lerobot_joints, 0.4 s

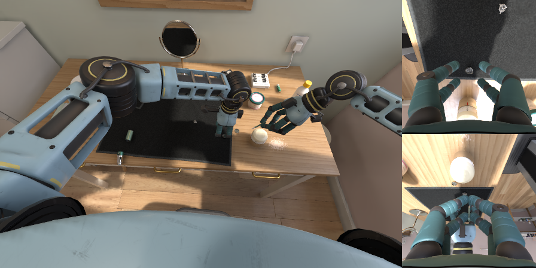R joints 61 67 -71 109 -78 67 34, 441 -192 151, 0 52 -86, -100 0 0, 0, tips 19 -7 131, 19 6 130, -19 8 131, -19 -8 131. L joints 82 0 -105 70 -93 77 72, 461 -45 68, 0 7 -100, 100 0 0, 33, tips 19 25 131, 19 -24 131, -19 -25 131, -19 25 131. Torso joints 685. Base. Head 6 60. Camera 120 4 618, 49 5 -87, 10 -100 0
{"right_j1.pos": 61.0, "right_j2.pos": 67.2, "right_j3.pos": -70.6, "right_j4.pos": 108.8, "right_j5.pos": -77.6, "right_j6.pos": 67.3, "right_j7.pos": 34.4, "right_grip.pos": 0, "right_thumb_x.pos": 18.6, "right_thumb_y.pos": -7.3, "right_thumb_z.pos": 130.5, "right_index_x.pos": 18.6, "right_index_y.pos": 5.9, "right_index_z.pos": 130.2, "right_middle_x.pos": -18.6, "right_middle_y.pos": 7.8, "right_middle_z.pos": 130.9, "right_ring_x.pos": -18.6, "right_ring_y.pos": -7.8, "right_ring_z.pos": 131.0, "left_j1.pos": 82.4, "left_j2.pos": -0.1, "left_j3.pos": -105.4, "left_j4.pos": 70.2, "left_j5.pos": -93.5, "left_j6.pos": 76.6, "left_j7.pos": 71.7, "left_grip.pos": 30, "left_thumb_x.pos": 18.6, "left_thumb_y.pos": 24.9, "left_thumb_z.pos": 130.6, "left_index_x.pos": 18.6, "left_index_y.pos": -24.4, "left_index_z.pos": 131.2, "left_middle_x.pos": -18.6, "left_middle_y.pos": -24.6, "left_middle_z.pos": 131.3, "left_ring_x.pos": -18.6, "left_ring_y.pos": 24.6, "left_ring_z.pos": 131.4, "t1.pos": 684.7, "forward.pos": 0.0, "left.pos": 0.0, "turn_left.pos": 0.0, "pan.pos": 5.6, "tilt.pos": 60.2}

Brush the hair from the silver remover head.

{"right_j1.pos": 61.0, "right_j2.pos": 67.1, "right_j3.pos": -70.6, "right_j4.pos": 108.8, "right_j5.pos": -77.7, "right_j6.pos": 67.3, "right_j7.pos": 34.5, "right_grip.pos": 0, "right_thumb_x.pos": 18.6, "right_thumb_y.pos": -5.3, "right_thumb_z.pos": 129.8, "right_index_x.pos": 18.6, "right_index_y.pos": 2.6, "right_index_z.pos": 128.8, "right_middle_x.pos": -18.6, "right_middle_y.pos": 3.1, "right_middle_z.pos": 129.4, "right_ring_x.pos": -18.6, "right_ring_y.pos": -3.1, "right_ring_z.pos": 129.4, "left_j1.pos": 81.0, "left_j2.pos": -0.7, "left_j3.pos": -106.3, "left_j4.pos": 68.6, "left_j5.pos": -94.2, "left_j6.pos": 75.3, "left_j7.pos": 71.2, "left_grip.pos": 25, "left_thumb_x.pos": 18.6, "left_thumb_y.pos": 22.4, "left_thumb_z.pos": 130.1, "left_index_x.pos": 18.6, "left_index_y.pos": -18.9, "left_index_z.pos": 129.7, "left_middle_x.pos": -18.6, "left_middle_y.pos": -19.1, "left_middle_z.pos": 129.8, "left_ring_x.pos": -18.6, "left_ring_y.pos": 18.6, "left_ring_z.pos": 129.9, "t1.pos": 684.7, "forward.pos": 0.0, "left.pos": 0.0, "turn_left.pos": 0.0, "pan.pos": 5.6, "tilt.pos": 60.2}
